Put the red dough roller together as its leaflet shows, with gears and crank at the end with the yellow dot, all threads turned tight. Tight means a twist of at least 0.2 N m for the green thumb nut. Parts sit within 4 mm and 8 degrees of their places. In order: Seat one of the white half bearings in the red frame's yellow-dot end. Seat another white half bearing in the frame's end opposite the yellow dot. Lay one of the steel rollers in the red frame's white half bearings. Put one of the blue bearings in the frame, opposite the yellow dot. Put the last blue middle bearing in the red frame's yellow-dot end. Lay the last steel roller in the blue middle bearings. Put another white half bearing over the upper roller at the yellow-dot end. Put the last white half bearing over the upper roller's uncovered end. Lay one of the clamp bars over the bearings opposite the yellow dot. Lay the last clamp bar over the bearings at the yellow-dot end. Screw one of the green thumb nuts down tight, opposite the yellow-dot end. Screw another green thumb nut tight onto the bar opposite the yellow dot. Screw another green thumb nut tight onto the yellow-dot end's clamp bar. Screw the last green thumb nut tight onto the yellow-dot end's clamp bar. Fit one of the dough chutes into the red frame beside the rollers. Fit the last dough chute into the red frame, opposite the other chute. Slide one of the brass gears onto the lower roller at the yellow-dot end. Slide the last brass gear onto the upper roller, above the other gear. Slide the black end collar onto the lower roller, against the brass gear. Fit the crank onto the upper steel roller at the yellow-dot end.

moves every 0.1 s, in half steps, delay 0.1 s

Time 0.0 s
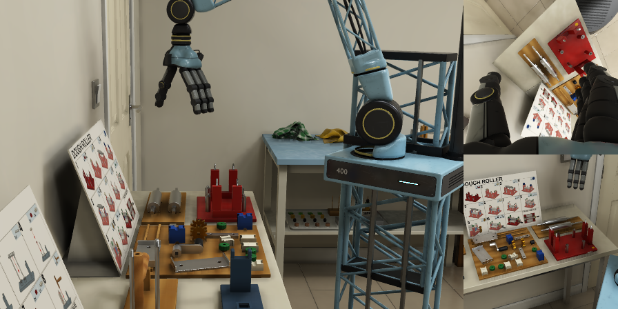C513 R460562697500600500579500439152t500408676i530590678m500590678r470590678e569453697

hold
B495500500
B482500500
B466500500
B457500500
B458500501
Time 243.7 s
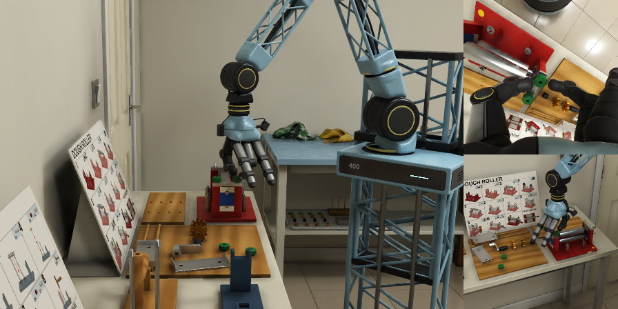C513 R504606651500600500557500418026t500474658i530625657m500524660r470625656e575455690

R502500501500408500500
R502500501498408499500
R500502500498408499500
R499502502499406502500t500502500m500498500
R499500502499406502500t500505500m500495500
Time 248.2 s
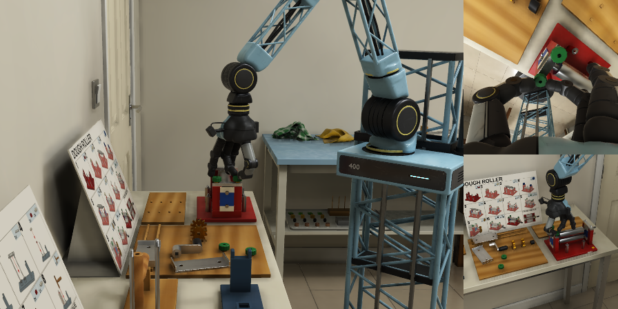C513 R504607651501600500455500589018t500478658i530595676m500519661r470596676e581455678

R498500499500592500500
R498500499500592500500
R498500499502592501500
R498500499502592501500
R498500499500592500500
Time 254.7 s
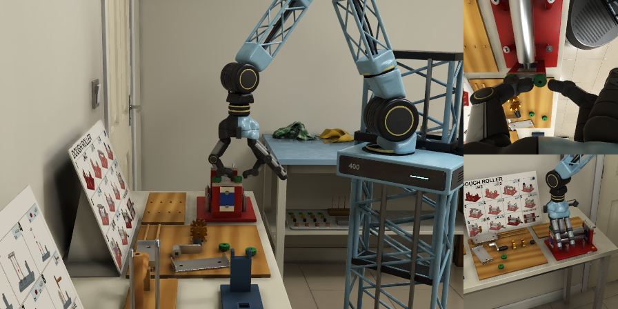C513 R504607651500600500600500507023t500476658i530625657m500522660r470625656e574456693

R500502500498448499500t500499500m500495500
R500502500500470500500t500501499m500497498r500499501e487504525
R500500500500480500500t500506496i500497503m500489494r500494505e481506538
R497500500500480500500t500512494i500493506m500481489r500493506e477510547
R497500500500480500500t500514493i500492507m500478487r500493506e476512549
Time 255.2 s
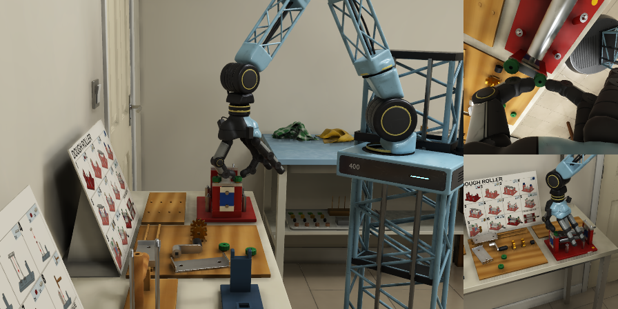C513 R504607651500600500586500551017t500478658i530624657m500518660r470624658e571457700

R500500500500486500500t500515492i500492506m500477486r500492506
Ri500492506m500476486r500492506
R500500500i500492506r500492506
Ri500492505r500492505
R498500499498502499500i500493504r500492505e494502508
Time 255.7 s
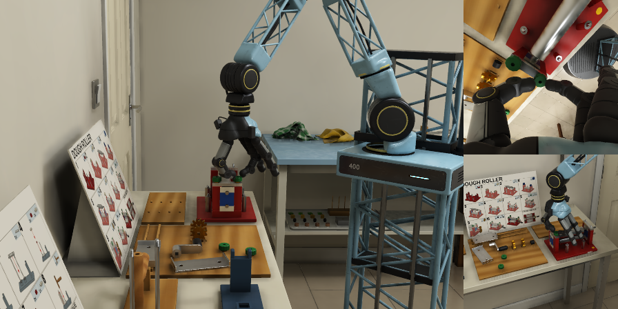C513 R504607651500600500580500560016t500478658i530612667m500518660r470612667e568458706

R498500499498522499500i500496502r500493504e491504516
R500500500500546500500i500494503r500493504
R500500500500570500500i500493504
R500502500500588500500
R500500500500596500500i500495502r500497501
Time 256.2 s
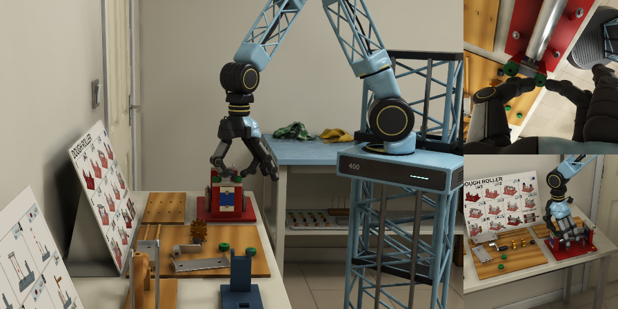C513 R504607651500600500594500534016t500478658i530602673m500518660r470601674e568458706

R500500500500598500500
R500500500500598500500i500498501r500497501
R500500500501596498500i500498501r500497501
R500500500501594498500
R500500500500594500500
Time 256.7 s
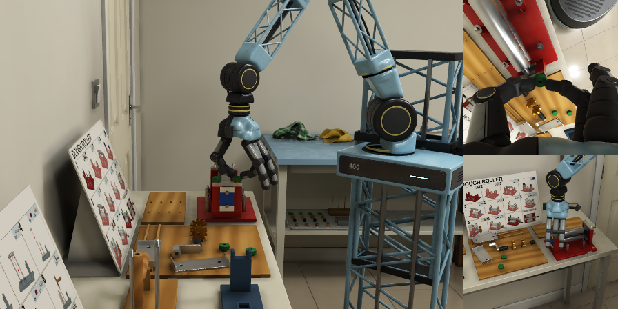C513 R504607651500600500590500456016t500478658i530597676m500518660r470597675e572456698

R500500500500594500500
R500500500500592500500
R500500500500592500500
R500500500500592500500e506498485
R500500500500592500500
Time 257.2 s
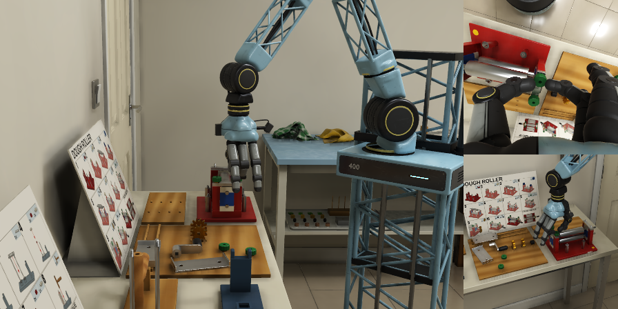C513 R503607651500600500517500402016t500478658i530595676m500518660r470595676e574456692

R500500500500594500500
R500500500500594500500
R501500498500592500500
R501500498500592500500
R501500498500594500500
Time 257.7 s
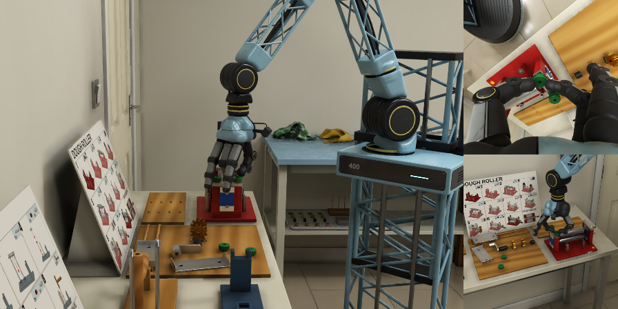C513 R503607651500600500437500422016t500478658i530595676m500518660r470595676e576455687

R501500498500594500500
R501500498500592500500
R501500498500592500500
R501500498500592500500
R501500498501594498500
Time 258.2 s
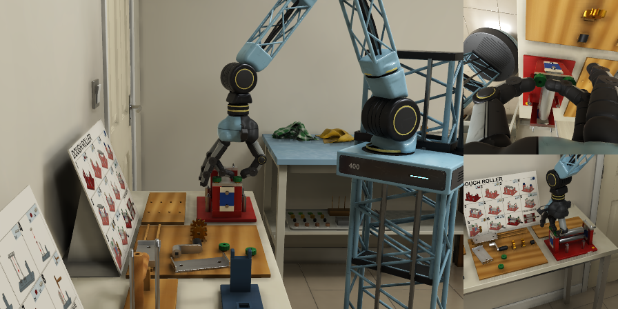C513 R503607651500600499401500488016t500478658i530595676m500518660r470595676e579455682

R501500498501594498500
R501500498502592501500
R501500498502592501500
R501500498500592500500
R500500497500594500500
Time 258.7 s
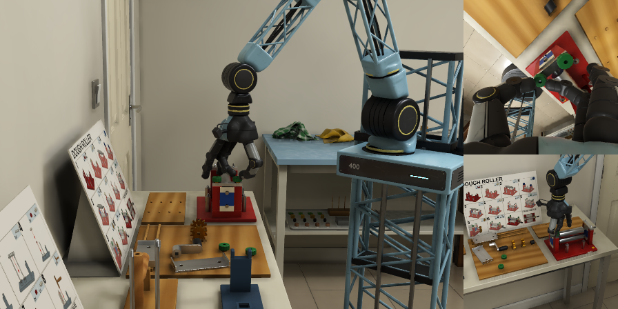C513 R503607651500600500432500573016t500479658i530595676m500518660r470595676e581456676

R500500497500590500500e507502483
R500500497501584498500
R500500497500574500500
R500500497502560501500
R498500499500550500500
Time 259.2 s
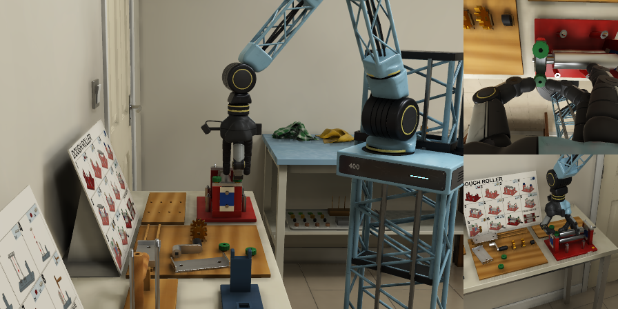C513 R504607651500600500504500600016t500479658i530595676m500518660r470595676e583456671

R498500499500546500500
R498500499500546500500
R498500499500548500500
R498500499501548498500
R498500499500546500500
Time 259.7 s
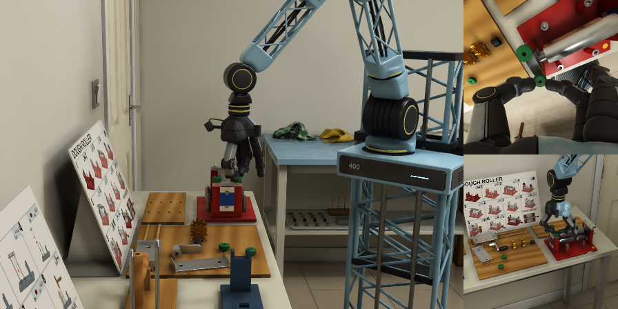C513 R504607651500600499547500588016t500479658i530595676m500518660r470595676e585457668

R498500499500546500500
R500500500500546500500
R498500499501548498500
R500500500500548500500
R500500500500548500500
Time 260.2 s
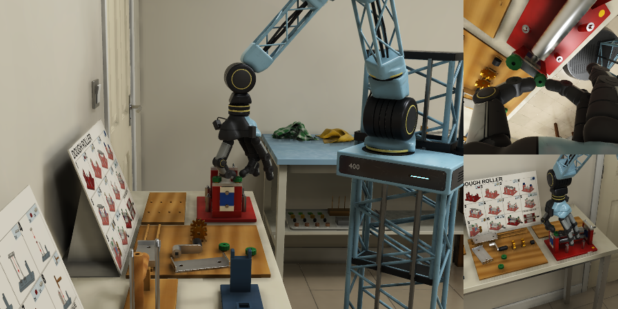C513 R504607651500600499580500560016t500479658i530595676m500518660r470595676e586457664

R500500500500548500500
R500500500501546498500e513512458
R500500500501548498500e520518440
R500500500502546501500e521522434
R500502500500544500500e522526433
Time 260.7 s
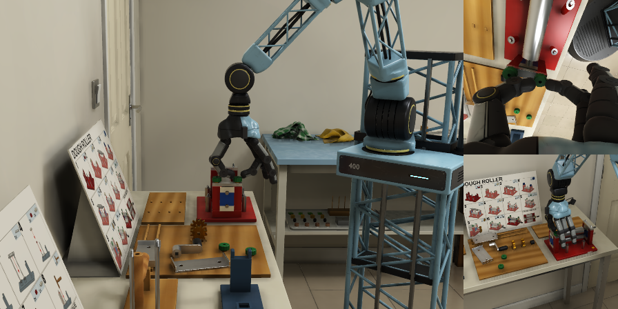C513 R504607651500600500598500521016t500479658i530595676m500518661r470595676e589460655

R499502502500538500500e522534423
R500500500500498500500e500498503
hold
hold
hold
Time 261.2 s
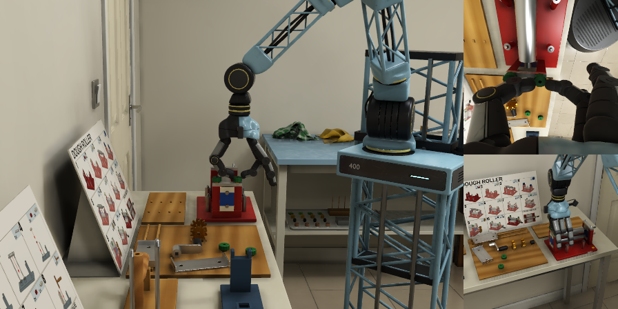C513 R504607651500600499600500506016t500478659i530595676m500518661r470595676e592462649

hold
Rt500514492m500479488
Rt500506497m500490495
Rt500499500m500499500
Rm500501500
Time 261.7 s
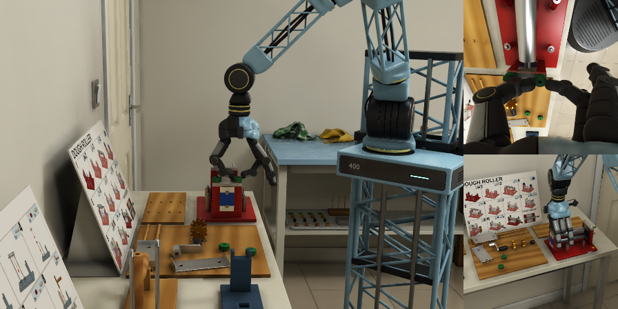C513 R504607651500600499600500506016t500478659i530595676m500518661r470595676e592462649

Rt500499500
Rt500498500m500502500
Rt500497500m500503500
Rt500494500i500505497m500506500r500505497
Rt500496500i500517491r500516492
Rt500498500i500517490r500517491
Ri500516490r500516490
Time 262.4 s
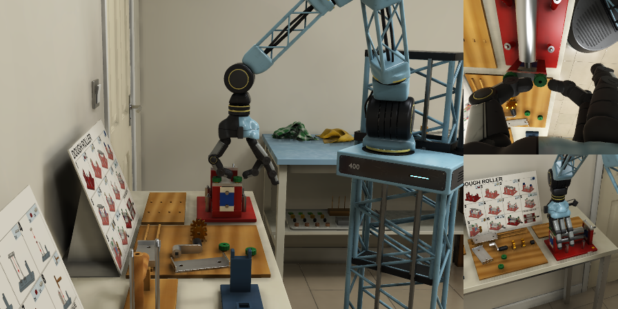C513 R504607651500600499600500506027t500473658i530606671m500524661r470605671e592462649

Ri500514490r500513490
Ri500511491r500512491
R500488500t500501500i500507494e508500496
R500474500t500500499r500504496e521500490
R500456493500490500500i500502498m500501499e534498487
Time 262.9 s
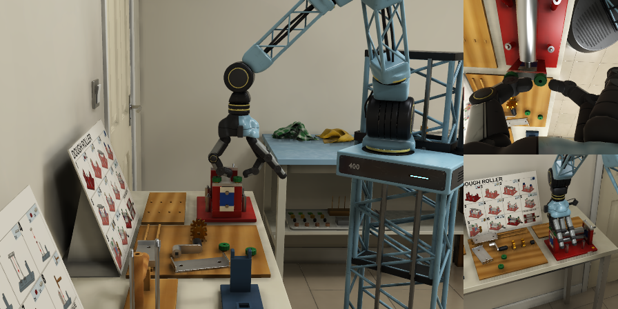C513 R504605651500600499600500507028t500473658i530623658m500524661r470623658e592462649

R501442484500476500500t500499500r500501499e542498485
R502446470500458500500e540498484
R505462457500444500500e526494498
R504482452500434500500
R502492455500432500500
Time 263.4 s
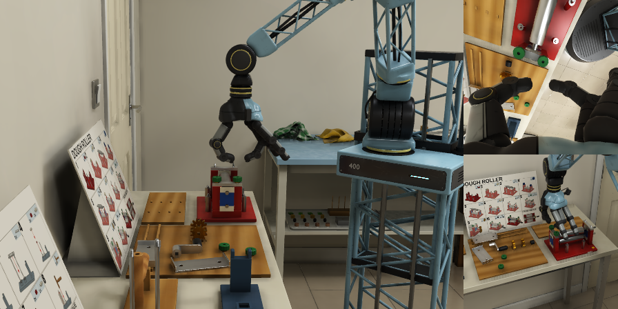C513 R505594645500600499594500534029t500473658i530624657m500525660r470625657e601461647

R504502459500432500500
R505506457500430500500
R504508459500430500500e484492523
R503508461499432502500e482494522
R504510463497432500500
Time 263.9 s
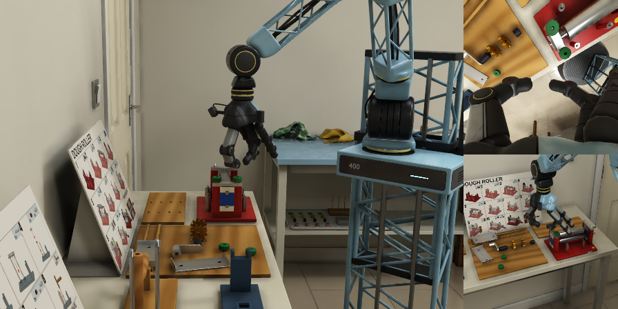C513 R506594634500600500555500583029t500473658i530624657m500525660r470625657e599459651

R505510462498432499500
R504510459500432500500
R503510461499432502500
R505510462497432500500
R504510463498432499500
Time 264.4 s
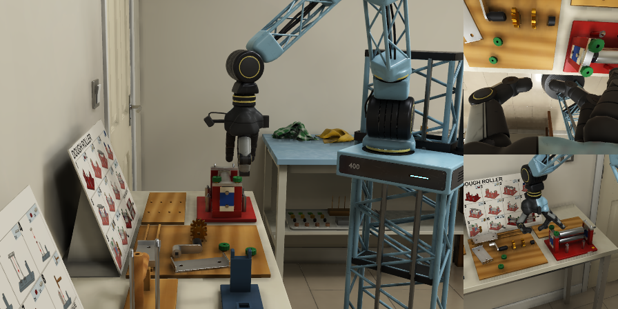C513 R507597622500600500489500599029t500473658i530624657m500525660r470625657e595459652

R505510462500432500500
R506510460499432502500
R505510462497432500500
R505512462498432499500
R503512461500432500500
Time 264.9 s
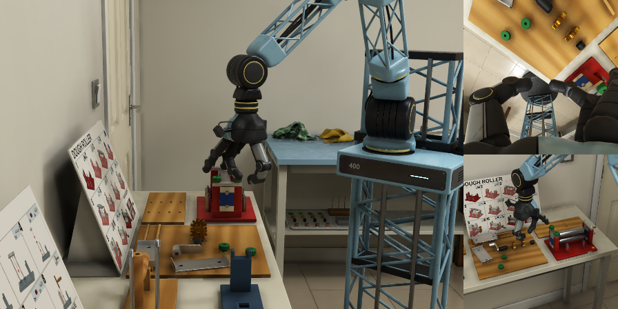C513 R508600613500600500437501578029t500473658i530624657m500525660r470625657e591460652

R505510462500430500500
R505508462497430500500
R505510462497432500500
R505512462500432500500
R503510461500432500500
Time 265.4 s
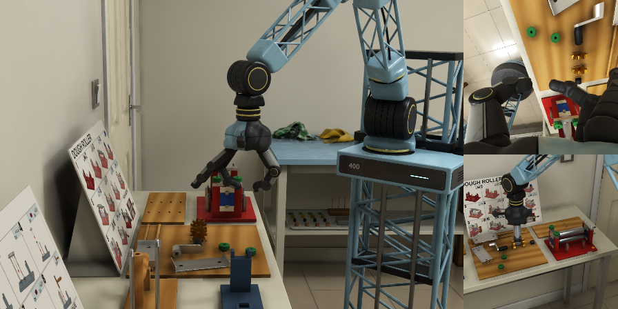C513 R509603602501600500402501519029t500473658i530624657m500525660r470625657e587462651

R503510461498432499500
R504512463498432499500
R504514463499432502500
R504516463499432502500
R505518465498432499500
